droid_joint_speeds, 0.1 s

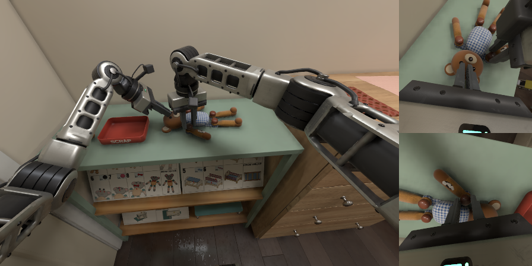R joints 85 4 -81 58 -99 95 -149, 533 -2 39, 0 0 -100, -39 92 0, 25. L joints 54 15 -24 72 -115 90 -46, 586 77 57, 19 -64 -74, -96 -28 -1, 5. Torso joints 342. Base. Camera 121 -7 371, 73 -6 -68, -8 -100 0

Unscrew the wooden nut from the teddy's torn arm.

[0.01, 0.00, 0.01, 0.00, 0.01, 0.01, 0.00, 0.83, 0.00, 0.00, 0.00, 0.00, 0.00, 0.00, 0.00, 0.93, 0.000, 0.000, 0.000, 0.00]
